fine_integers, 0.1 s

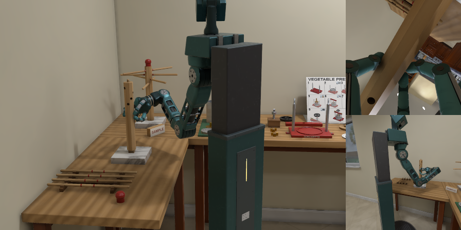R 429 140 227, -50 84 -22, -85 -52 -5, 29, tips 0 -45 153, 11 6 145, -10 6 143. Base. Camera -1249 1250 778, 75 -61 -27, -64 -77 -3
42879,14041,22678,-18060,9586,14056,2930,0,-4533,15295,1051,607,14478,-986,569,14346,0,0,0

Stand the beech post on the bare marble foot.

42937,14115,21190,-18118,9673,14028,1476,0,-754,13966,34,13,13779,-135,56,13933,-28,0,1
